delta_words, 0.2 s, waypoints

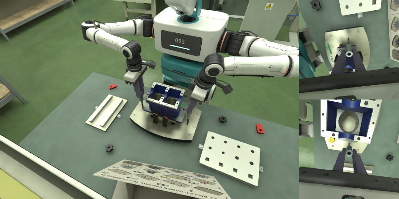R -101 615 588, 1 100 0, -43 0 -90, 23. L 138 607 474, -19 98 9, -43 0 -90, 23. Base. Camera 796, -6 75 66, 100 8 0

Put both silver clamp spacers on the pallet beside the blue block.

R right 0 tipaway 0 close 23 L right 1 down 5 tipaway 0 close 23 B500500500
